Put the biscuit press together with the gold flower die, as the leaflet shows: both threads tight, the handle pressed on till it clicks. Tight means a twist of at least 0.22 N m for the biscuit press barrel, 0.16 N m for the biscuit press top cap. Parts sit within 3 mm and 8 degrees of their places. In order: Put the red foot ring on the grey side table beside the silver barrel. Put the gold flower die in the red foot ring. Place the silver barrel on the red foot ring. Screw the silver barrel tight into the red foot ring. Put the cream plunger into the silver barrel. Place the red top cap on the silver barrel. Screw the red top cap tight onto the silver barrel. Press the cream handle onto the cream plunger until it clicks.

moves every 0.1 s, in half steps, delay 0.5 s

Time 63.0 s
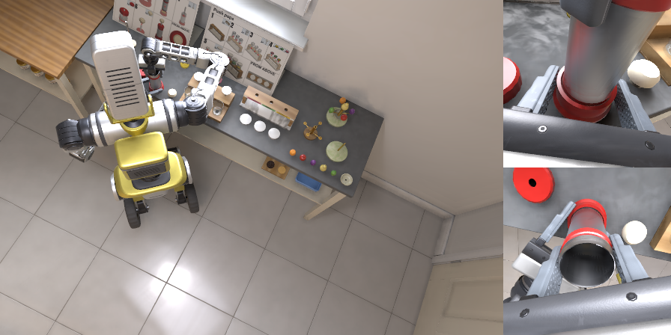C570 R441907493500600500598500481053e512863485 L442928494574538556561500420065e372910397

R500500500500544500500
hold
hold
R500500500500496498500
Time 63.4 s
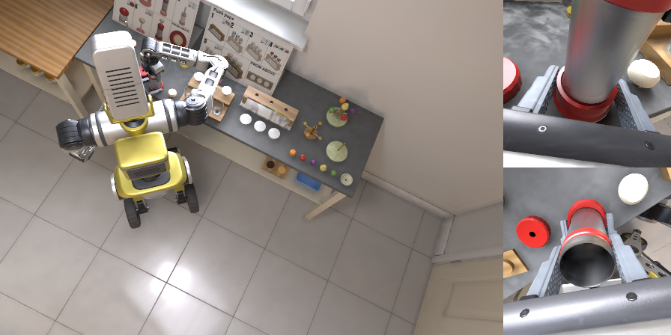C570 R441907493500600500551500414053e511866483 L442928494574538556561500420065e372910397

R500500500500472498500
R500500500500440500500
R500500500500412502500
R500500500500392500500
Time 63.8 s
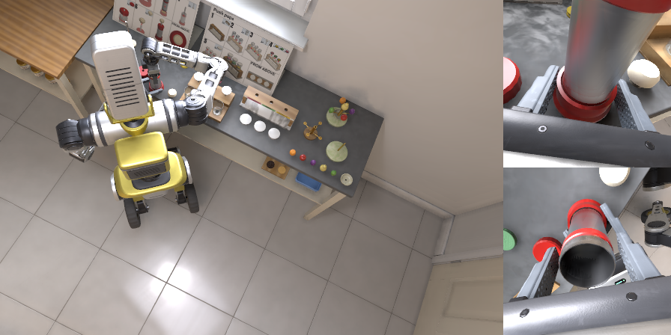C570 R441907493500600500526500403068e511867483 L442928494574538556561500420065e372910397

R500500500500384500500
R500500500500382500500
R500500500500382500500
R500500500500382500500
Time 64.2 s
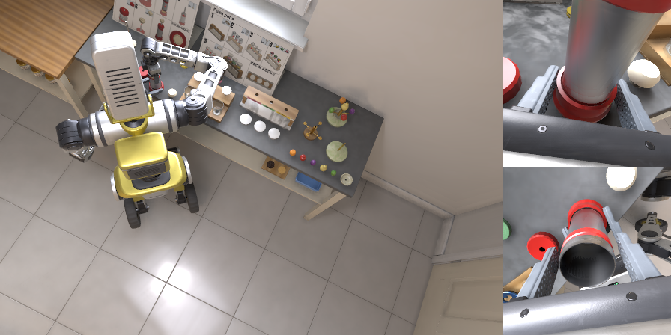C570 R441907493500600500546500411068e511866483 L442928494574538556561500420065e372910397

R500500500500382500500
R500500500500382500500
R500500500500382502500
R500500500500382502500
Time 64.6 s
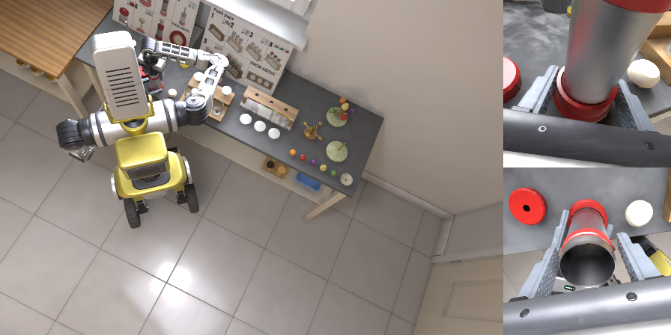C570 R441907493500600500599500484068e511862485 L442928494574538556561500420065e372910397

R500500500500382500500
R500498500500382500500
R500500500500382500500
R500500500500382500500
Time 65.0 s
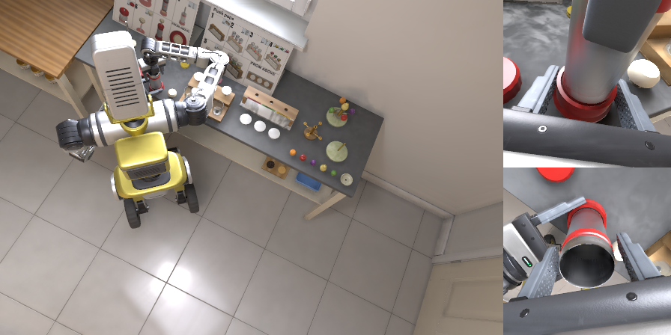C570 R441907493500600500576500565068e512859486 L442928494574538556561500420065e372910397

R500500500500382500500
R500500500500382500500
R500500500500382500500
R500500500500382500500
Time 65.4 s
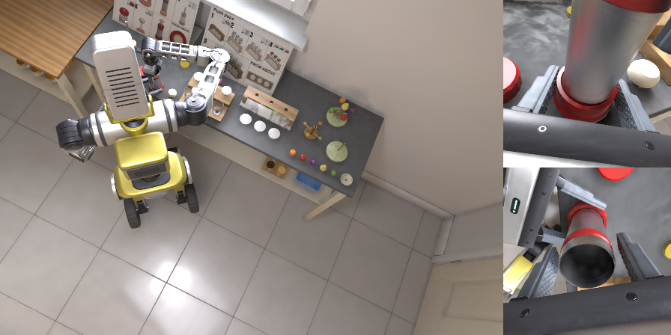C570 R441907493500600500499500600068e512856486 L442928494574538556561500420065e372910397

R500500500500382500500
R500500500500382500500
R500500500500382500500
R500500500500386500500
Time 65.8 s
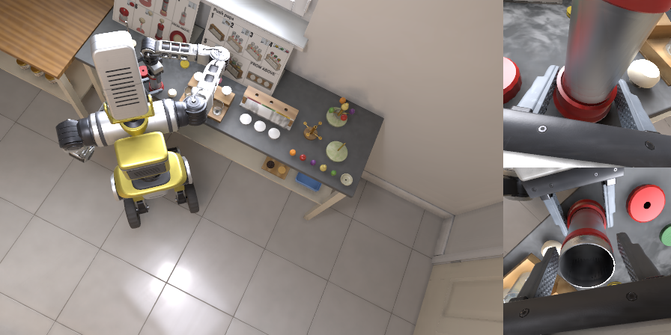C570 R441907493500600500430500571068e513854487 L442928494574538556561500420065e372910397

R500498500500402500500
R500500500500422500472
R500500500500456500500
hold
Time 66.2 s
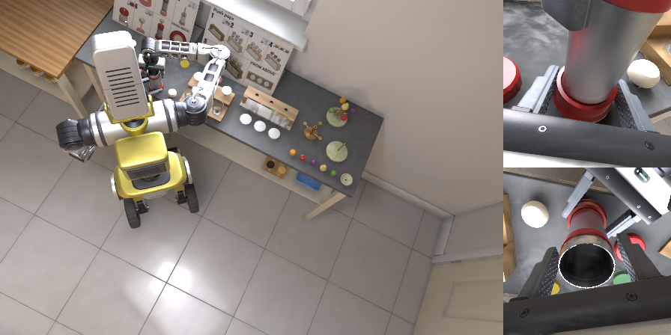C570 R441907493500600500402500482068e513851487 L442928494574538556561500420065e372910397

R500500500500498500500
R500500500500504500500
R500500500500530500500e500492502
R500500500500560500500
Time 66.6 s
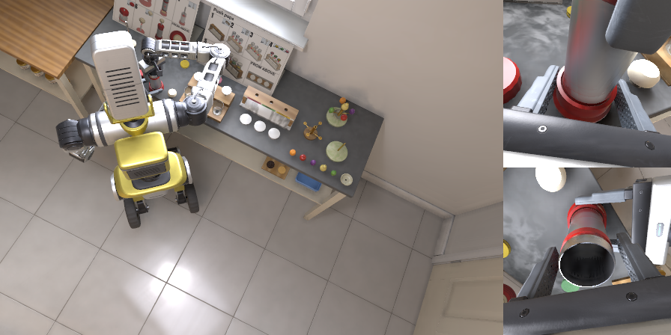C570 R441907493500600500434500425053e513850488 L442928494574538556561500420065e372910397

R500500500500588500500
R500500500500608500500
R500500500500616500500
R500500500500618500500
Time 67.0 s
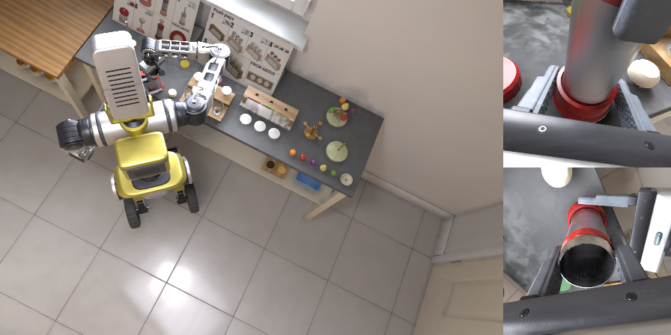C570 R441907493500600500435500424053e513850488 L442928494574538556561500421065e372910397

R500500500500618500500
R500500500500618500500
R500500500500618500500
R500500500500618500500
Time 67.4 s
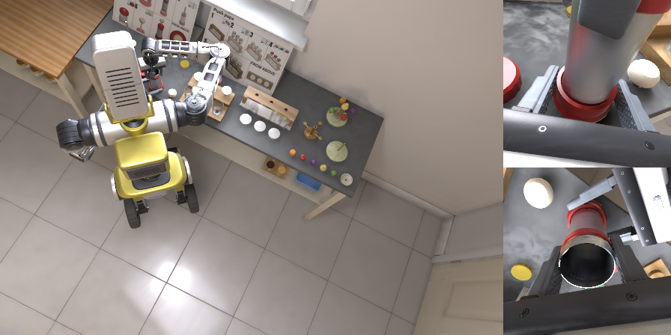C570 R441907493500600500401500485053e513851488 L442928494574538556561500420065e372910397

R500500500500618500500
R500500500500618500500
R500500500500618500500
R500500500500618500500
